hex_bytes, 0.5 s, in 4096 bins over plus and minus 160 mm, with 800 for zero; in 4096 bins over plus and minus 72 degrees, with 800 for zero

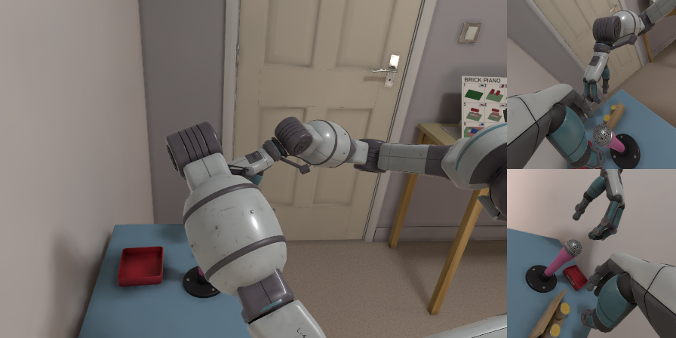R -28 615 929, -38 92 4, -80 -31 -51, 39, tips 21 28 153, 33 88 155, 9 88 154. L -74 528 751, -6 100 5, -2 5 -100, 69, tips 21 -13 154, 30 -103 155, 6 -102 155. Camera 781, 3 48 87, 100 -6 0

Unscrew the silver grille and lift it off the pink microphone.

801801800800800800ABE8008008008008008008008008007C57378A17CC85E8F76B2800800800800800800800800800
